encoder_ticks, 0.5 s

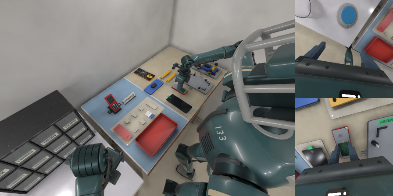R joints 70 90 -85 123 -98 77 -132, 324 -392 31, 1 0 -100, -25 -97 -1, 27. L joints 86 65 -66 119 -82 109 -125, 377 283 199, -1 1 -100, 1 -100 -1, 110. Torso joints 417. Base. Camera 233 295 715, 29 -56 -78, -89 -45 0
2841,3075,1083,3449,929,2922,551,27,3023,2785,1297,3396,1120,3288,627,110,417,0,0,2048

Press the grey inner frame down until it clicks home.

2833,3072,1078,3445,921,2911,552,22,3023,2785,1297,3396,1120,3288,627,110,417,0,0,2048
